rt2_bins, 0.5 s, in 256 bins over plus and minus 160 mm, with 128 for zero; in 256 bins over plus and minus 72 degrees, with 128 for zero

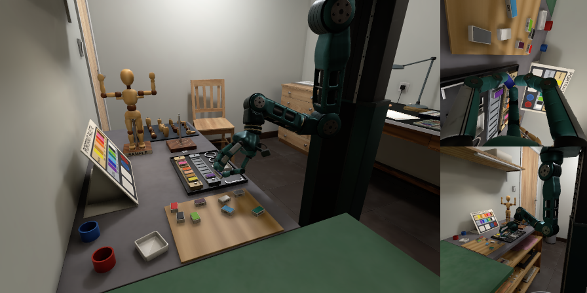R 429 -67 870, 82 -1 -57, 51 -45 73, 19, tips 0 -21 152, 9 5 148, -19 11 152. Base. Camera 795 501 1215, -50 -78 -37, -84 54 -1

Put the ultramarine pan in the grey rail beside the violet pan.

0 129 104 127 167 137 77 248 128 128 128 128 128 128 128 128 128 128 128 128
